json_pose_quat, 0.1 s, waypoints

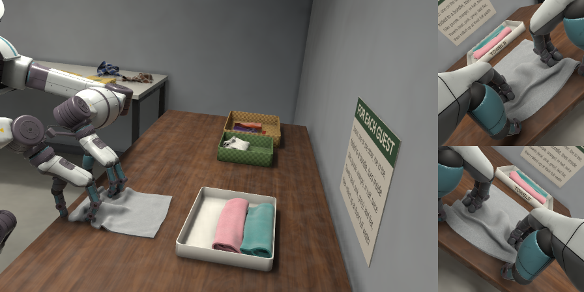R 677 -292 825, 3 0 -100, 99 14 3, 46, tips 21 24 153, 30 92 155, 6 88 155. L 686 -137 823, 3 0 -100, -98 21 -2, 47, tips 21 -23 153, 30 -90 155, 6 -91 154. Base. Camera 1151 -1237 1402, -10 94 -33, 99 14 9
{"right": {"position": [0.677, -0.292, 0.825], "rotation": [0.011, 0.657, 0.754, 0.009], "gripper": 0.046, "thumb": [0.021, 0.024, 0.153], "index": [0.030, 0.092, 0.155], "middle": [0.006, 0.088, 0.155]}, "left": {"position": [0.686, -0.137, 0.823], "rotation": [0.011, -0.630, 0.777, -0.007], "gripper": 0.047, "thumb": [0.021, -0.023, 0.153], "index": [0.030, -0.090, 0.155], "middle": [0.006, -0.091, 0.154]}, "base": [0.000, 0.000, 0.000]}

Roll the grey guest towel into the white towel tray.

{"right": {"position": [0.673, -0.292, 0.825], "rotation": [0.009, 0.657, 0.754, 0.006], "gripper": 0.062, "thumb": [0.021, 0.021, 0.153], "index": [0.030, 0.103, 0.152], "middle": [0.006, 0.103, 0.153]}, "left": {"position": [0.682, -0.137, 0.823], "rotation": [0.012, -0.629, 0.777, -0.011], "gripper": 0.060, "thumb": [0.021, -0.020, 0.153], "index": [0.029, -0.101, 0.153], "middle": [0.006, -0.098, 0.154]}}
